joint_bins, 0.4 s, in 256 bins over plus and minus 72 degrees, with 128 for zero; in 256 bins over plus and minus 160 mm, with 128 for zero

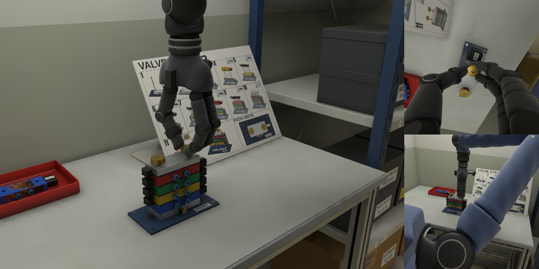R joints 145 34 -122 117 -73 40 -19, 633 -178 141, 1 0 -100, -100 -8 -1, 15, tips 0 -20 176, 15 17 177, -15 19 178. Torso joints 412. Base. Camera 152 331 427, 61 -71 -36, -76 -65 0

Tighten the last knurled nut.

124 130 133 128 123 126 202 1 128 128 128 128 128 128 128 128 128 129 128 128 128
